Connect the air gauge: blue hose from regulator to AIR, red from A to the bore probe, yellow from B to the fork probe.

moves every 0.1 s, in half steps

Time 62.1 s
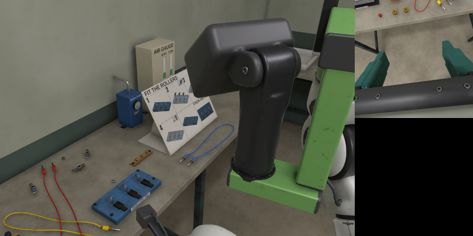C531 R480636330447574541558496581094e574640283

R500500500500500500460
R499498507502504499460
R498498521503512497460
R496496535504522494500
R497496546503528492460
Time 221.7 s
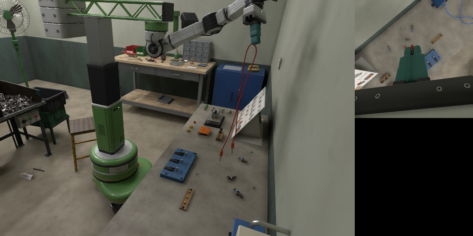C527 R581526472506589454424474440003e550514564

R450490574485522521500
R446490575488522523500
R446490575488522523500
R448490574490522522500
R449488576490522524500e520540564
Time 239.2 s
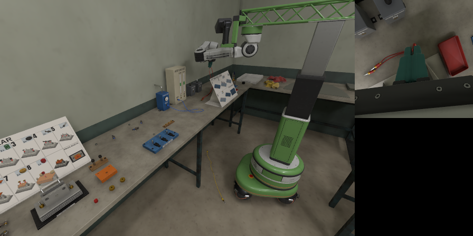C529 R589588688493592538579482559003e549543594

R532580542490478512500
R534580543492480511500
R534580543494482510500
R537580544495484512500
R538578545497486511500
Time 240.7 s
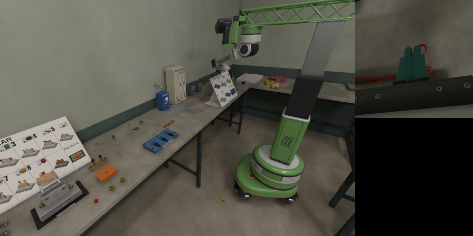C529 R619650727460586532563500578003e596568643

R527560529
R515550515503500501500
R505540509
R504536503
R501520502
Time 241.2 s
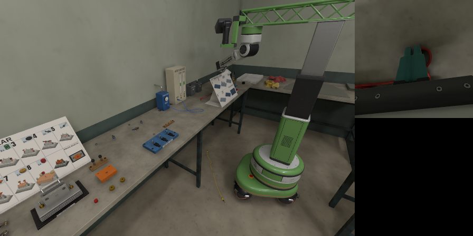C529 R621661730459585533562500578003e609574646

R500508500
hold
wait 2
R499500498500500500527
hold
hold
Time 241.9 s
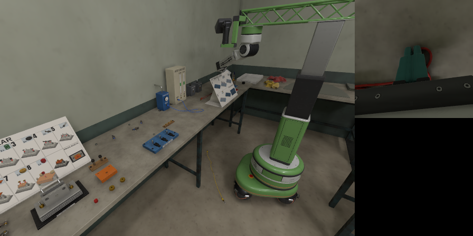C529 R621662730459585533563500578003e609575645

hold
hold
R500498500
hold
hold
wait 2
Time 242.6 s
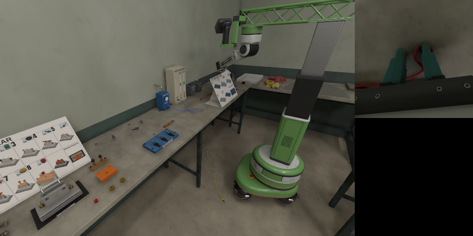C529 R621662730459585533563500578030e609575645

R502488499
R502466495e480478504
R496442488e460468501
R486426482
R480430479
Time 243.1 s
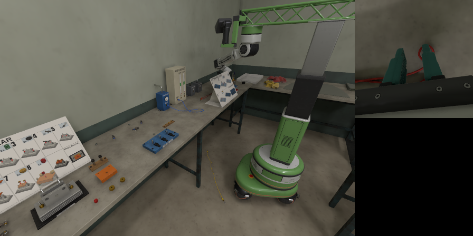C529 R620651728459585534563500578030e601569645

R479442482
R486462487
hold
R499496498
hold
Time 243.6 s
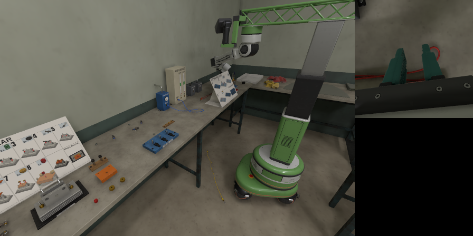C529 R617643725459585533563500578030e594566643

hold
hold
hold
R501498502
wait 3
R493490490500492500500
R485482481500482500500
